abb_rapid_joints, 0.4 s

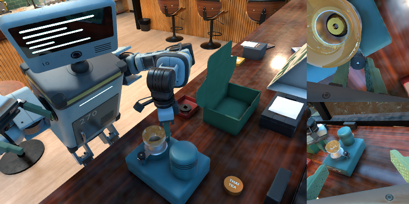R joints 75 82 14 138 -73 76 34, 344 -283 322, 77 48 -42, 51 -86 -7, 110. L joints 130 18 -84 88 -76 101 -63, 494 51 135, 0 -1 -100, -71 70 0, 25. Torso joints 426. Base. Camera 846 -325 650, -58 55 -60, 74 66 -12
T_ROB_R: MoveAbsJ [74.5,82.4,13.9,138.0,-72.8,76.4,34.1], vmax, fine, tool0;
T_ROB_R: g_MoveTo 110.0;
T_ROB_L: MoveAbsJ [129.6,18.2,-84.0,87.7,-75.9,100.7,-63.1], vmax, fine, tool0;
T_ROB_L: g_MoveTo 25.3;
Set_torso [426.1];
Set_base [0.0,0.0,0.0];

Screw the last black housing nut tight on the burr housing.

T_ROB_R: MoveAbsJ [74.5,82.3,13.9,138.0,-72.9,76.5,34.2], vmax, fine, tool0;
T_ROB_L: MoveAbsJ [130.3,18.3,-85.1,87.7,-75.2,99.9,-44.8], vmax, fine, tool0;
T_ROB_L: g_MoveTo 40.3;
Set_base [-0.1,0.2,0.0];
